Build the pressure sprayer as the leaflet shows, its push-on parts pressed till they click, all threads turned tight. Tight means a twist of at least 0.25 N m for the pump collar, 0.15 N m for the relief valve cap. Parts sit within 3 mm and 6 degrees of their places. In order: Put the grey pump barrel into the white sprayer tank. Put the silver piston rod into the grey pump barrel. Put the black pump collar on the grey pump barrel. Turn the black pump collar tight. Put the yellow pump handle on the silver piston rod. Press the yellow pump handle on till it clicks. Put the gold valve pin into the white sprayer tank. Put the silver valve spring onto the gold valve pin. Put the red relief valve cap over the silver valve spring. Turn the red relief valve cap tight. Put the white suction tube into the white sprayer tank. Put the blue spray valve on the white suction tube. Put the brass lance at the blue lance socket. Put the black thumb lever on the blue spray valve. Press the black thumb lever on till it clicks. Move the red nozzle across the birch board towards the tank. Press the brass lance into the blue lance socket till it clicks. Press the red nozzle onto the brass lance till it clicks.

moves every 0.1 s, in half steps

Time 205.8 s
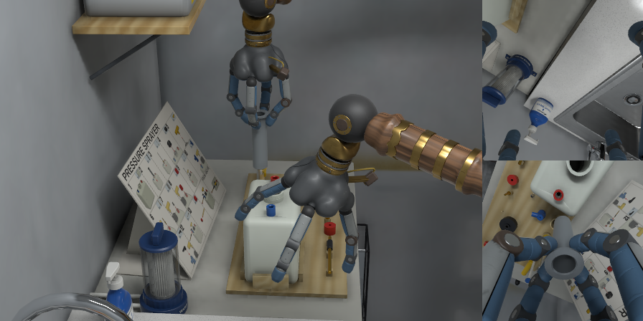C526 R506679673499600500404499527029t500477679i525500678m500526678r477500679e589597738 L520696570467593515589536472195t500610679i610500679m500390679r390500679e632642505

R520462426499464499500
R522470421499464499500
R522480418500468500500
R519492424500472500500e481490446
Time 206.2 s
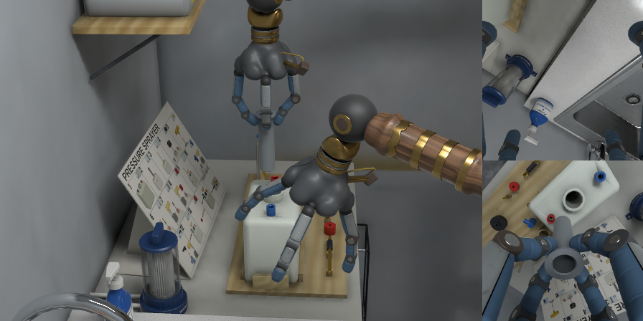C526 R510672656500600500400500500029t500477679i525500678m500526678r477500679e585594729 L520696570467593515589536472195t500610679i610500679m500390679r390500679e632642505

R516510441500478500500t500510495i486500493m499486493r516499492
R512522461500486500500t500509496i489500495m499489495r513499494
R510528482500492500500
R506524497
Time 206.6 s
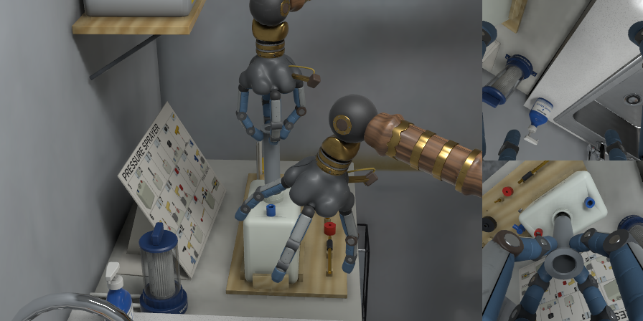C526 R512677646500600501401500488029t500477679i526500678m500526678r477500679e583595722 L520696570467593515589536472195t500610679i610500679m500390679r390500679e632642505

R503514503
R504502502
hold
hold
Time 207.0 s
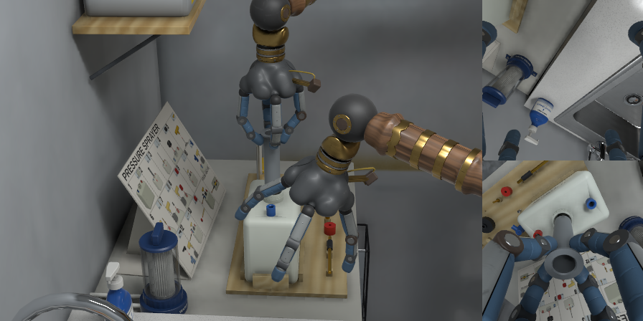C526 R512679646500600500401500488029t500477679i525500678m500526678r477500679e583597722 L520696570467593515589536472195t500610679i610500679m500390679r390500679e632642505

R506502500499500501500
R507508502497500503500
R507512504
R506512503
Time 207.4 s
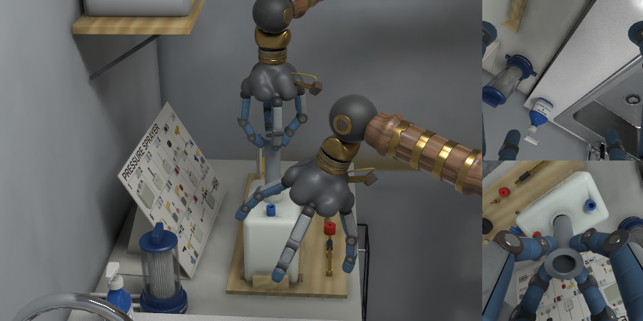C526 R512680646499600499401499488029t500477679i525500678m500526678r477500679e584598723 L520696570467593515589536472195t500610679i610500679m500390679r390500679e632642505

R504520502
R503530500
R503546500e500518483
R504558502e502522482
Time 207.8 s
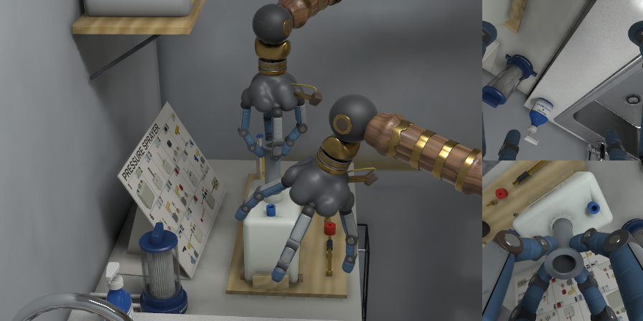C526 R512688646499600499401499488029t500477679i526500678m500526678r477500679e585601722 L520696570467593515589536472195t500610679i610500679m500390679r390500679e632642505

R504564502m500488494r514499493
R504564502t500511495i487500494m500486493r516499492
R506558500t500512494i485500493m500484492r518499491
R504546502t500513493i484500492m500483491r519499490
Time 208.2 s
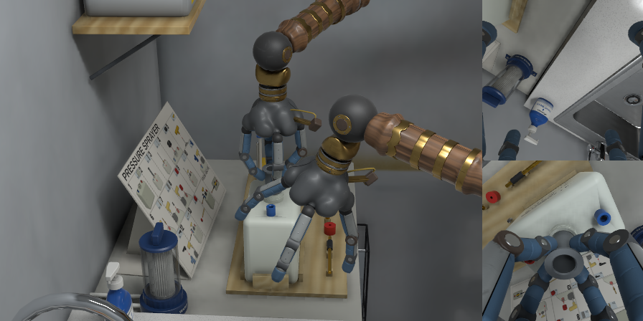C526 R512701647499600499401499488029t500477679i526500678m500526678r477500679e586609719 L520696570467593515589536472195t500610679i610500679m500390679r390500679e632642505

R504534502
R503524500t500511494i486500493m499486493r516499492
Rt500509496i489500495m499489495r513499494
R504500502
